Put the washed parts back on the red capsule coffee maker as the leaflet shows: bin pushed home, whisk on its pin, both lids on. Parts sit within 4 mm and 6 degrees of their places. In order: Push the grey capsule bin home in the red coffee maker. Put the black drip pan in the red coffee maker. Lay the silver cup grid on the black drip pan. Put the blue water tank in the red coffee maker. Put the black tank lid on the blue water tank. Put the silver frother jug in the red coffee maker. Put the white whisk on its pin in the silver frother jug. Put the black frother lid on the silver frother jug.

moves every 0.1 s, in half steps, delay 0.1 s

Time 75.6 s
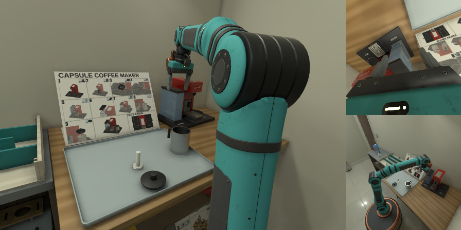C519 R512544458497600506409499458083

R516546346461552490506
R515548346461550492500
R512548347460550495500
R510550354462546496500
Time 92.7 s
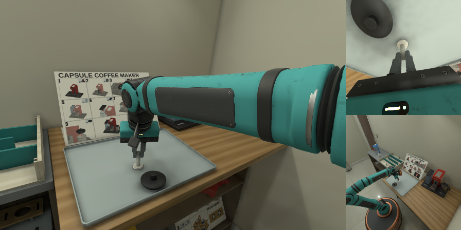C519 R481582375494596527403500477012

R528440539500492500500
R547446569500488500500
R563450593500484500500
R574454607500480500500
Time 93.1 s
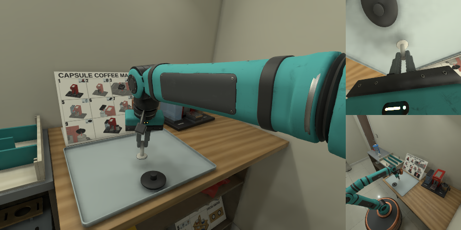C519 R484574380493596526404500473012

R578456615502478501500
R581456617503478499500
R582460619503480499500
R583462621501480498500
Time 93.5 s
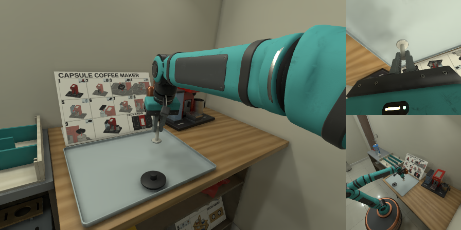C519 R497567400489596525408499461012

R583464621501480498500
R584466623501478498500
R582466622503478499500
R584468622503478499500
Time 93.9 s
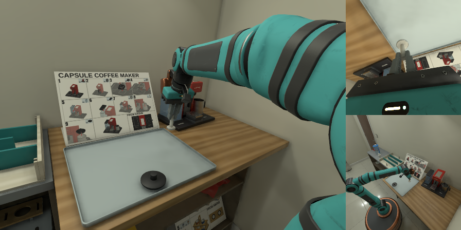C519 R508562417487596524412499453012

R582470622500480500500
R581472623500480500500
R581474623500480500500
R580474622501480498500
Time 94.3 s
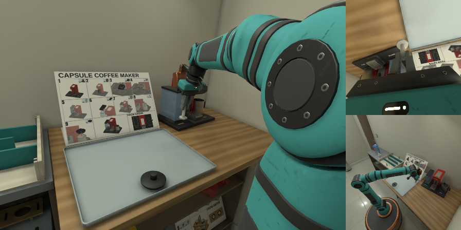C519 R521557436484596522418499443012

R581474622501480498500
R580474622501480498500
R579474621501480498500
R580474621503480500500
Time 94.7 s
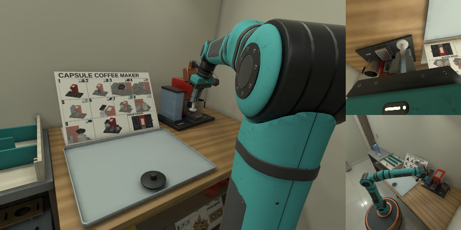C519 R534553456482596520425500434012

R581474622501480501500
R580474621500480500500
R578476622500480500500
R573478625501480499500
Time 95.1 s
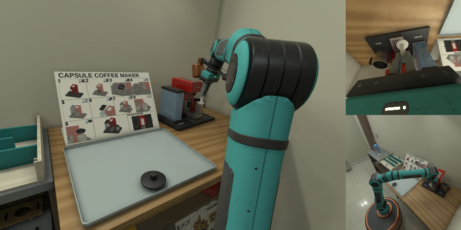C519 R548549478479596518434499425012

R565482628502478499500
R547488634502476499500
R525498635500476500500
R483514625500478500500
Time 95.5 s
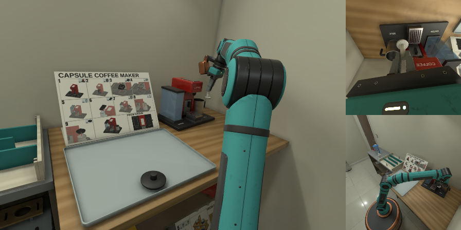C519 R557547496478596516442500418012

R448532606500480500500
R435552578503484501500
R446570550503490501500
R466584525
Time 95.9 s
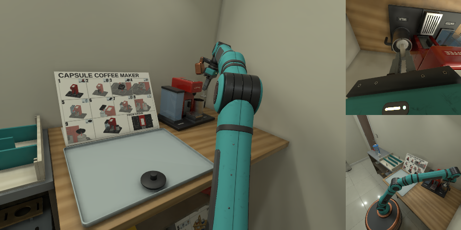C519 R553551515477596513452500412012

R485592510
R494582501
R499564498
R498538496
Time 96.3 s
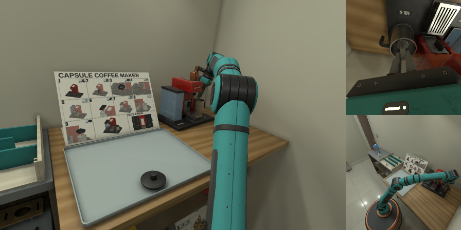C519 R549566518476596513454500411012

hold
hold
R501498497
hold
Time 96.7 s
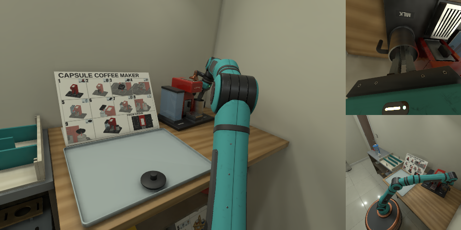C519 R548570518476596513454500411012

hold
hold
hold
hold
R498496496
R498494496
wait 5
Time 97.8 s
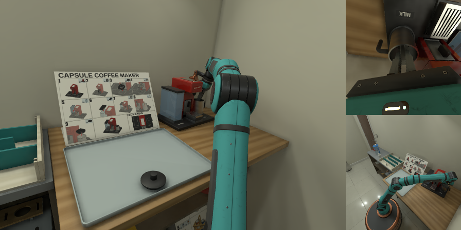C519 R548570518476596513454500411012

R498498496499498498500
R498500496
R498504496
R498506496
R500508496
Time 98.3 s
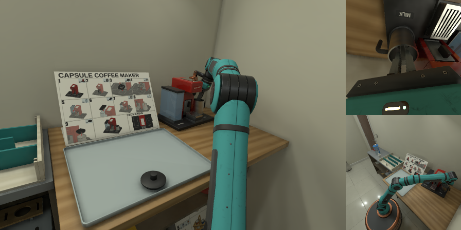C519 R548571518476596512454500411012

R501508497
R501508497
R499510498
R499510498
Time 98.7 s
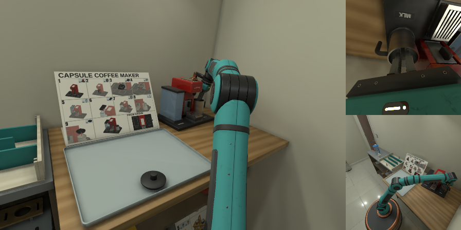C519 R548572518476596512454500411012

R499510498
R501510497
R500508496
hold
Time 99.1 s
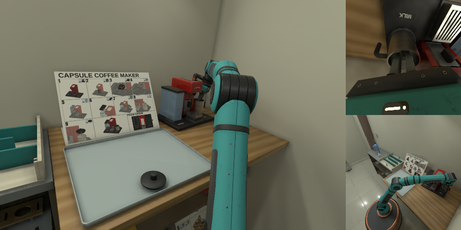C519 R548575518476596512454500411012

hold
hold
R499500498497500499515
R499500498497500499509
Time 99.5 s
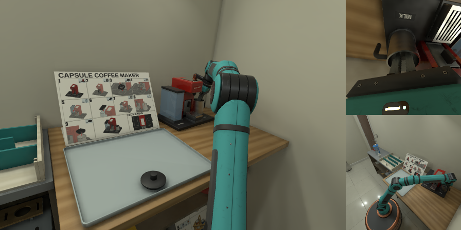C519 R548575518476596512454500411016

hold
R501496497500500500500
hold
hold
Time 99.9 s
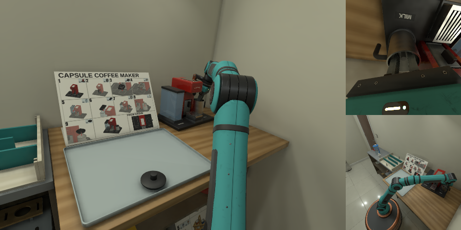C519 R548575518477596512454500411021

hold
R500476496
R500456496
R502436495
R507426492500500500504
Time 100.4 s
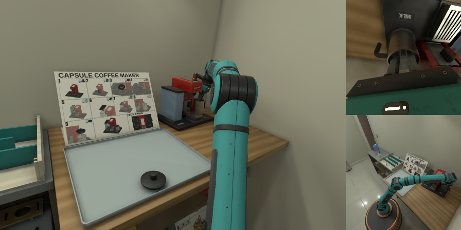C519 R548573518476596512454500411021

R521418485
R537410472
R551406451500498500500
R556406429
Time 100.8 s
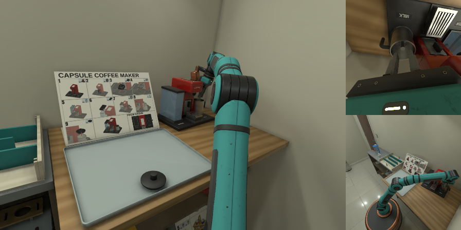C519 R551561516476597512454500411025

R538424399500496500500
R514446376501496502503
R488474360501496502500
R470492354500494500500
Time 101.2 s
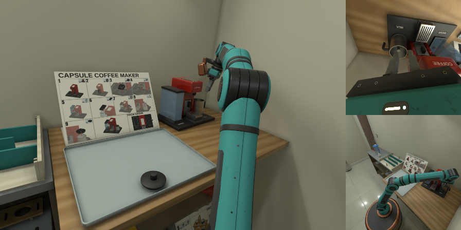C519 R557549503476596511456500410029

R459506356
R452512357500494500503
R448516356
R447518357500494500500
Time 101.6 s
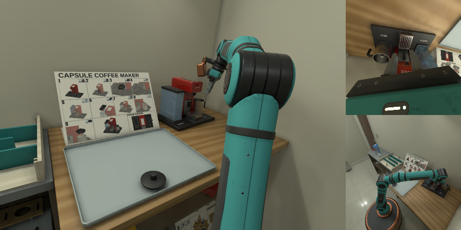C519 R551550478475596511459500409031

R447520357
R446520358500494500504
R445520358
R446520358501494502500
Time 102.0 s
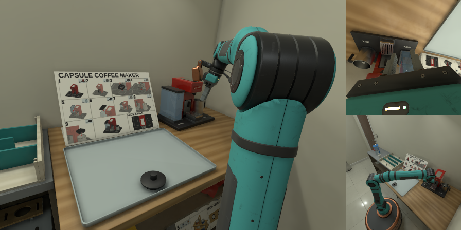C519 R543553459475596511461500408035

R447520357
R446520358499494503503
R447520357
R446520358498496501500
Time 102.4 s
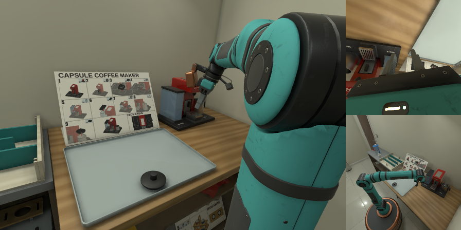C519 R534557434474596510464500407038

R445520358500496500500
R446520358501494502503
R445522360501494502500
R445524361
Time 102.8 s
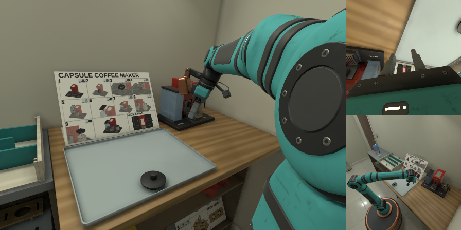C519 R526560415474596510466500406041

R444526361500496500500
R445528361498496501503
R444528363499494503500
R443530363
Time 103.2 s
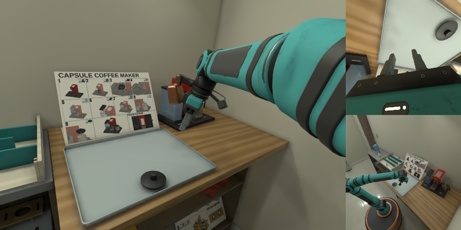C519 R517564393473596510468501405044

R442532365
R441536366501496502503
R442538372
R444540383
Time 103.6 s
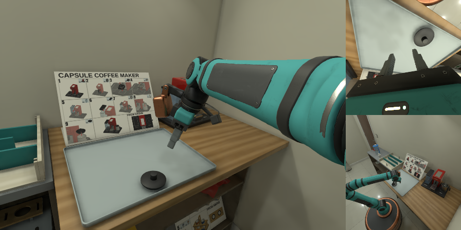C519 R506570370473596509470501405047

R455544416498498501500
R468544451
R481534479
hold
